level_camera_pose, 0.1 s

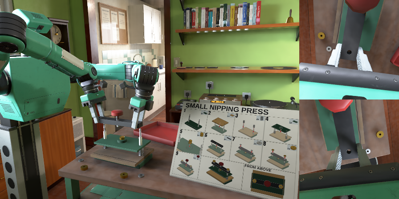R -231 300 1029, 24 96 -12, -45 0 -89, 34. L -60 300 942, -23 97 12, 45 0 89, 34. Base. Camera 483, -1 21 98, 100 3 0
R442575507524596488455500411034 L485575486477597512545500589034 B500500500

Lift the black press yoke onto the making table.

R437582498524596489456500410025 L481582477477596512544500590025
